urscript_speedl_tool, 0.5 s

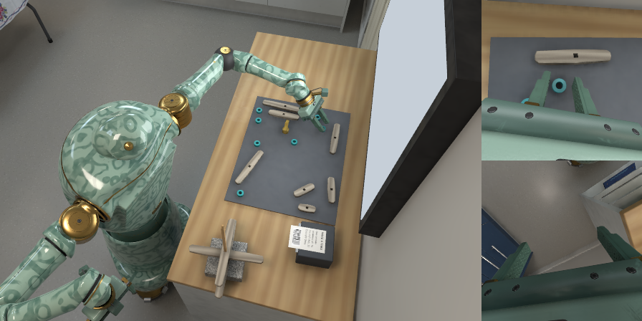R -360 1118 242, 0 100 0, 57 0 82, 110. L 316 1200 953, 59 73 -35, -51 0 -86, 37. Base. Camera 1239, -1 84 55, 100 1 0

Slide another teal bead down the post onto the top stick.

speedl(in_tool([0.000, 0.000, 0.000, 0.00, 0.00, 0.00]), a=5) # right
rq_move(0) # right
speedl(in_tool([-0.018, 0.001, 0.019, 0.00, 0.01, 0.01]), a=5) # left
rq_move(170) # left
set_base([0.000, 0.000, 0.000])
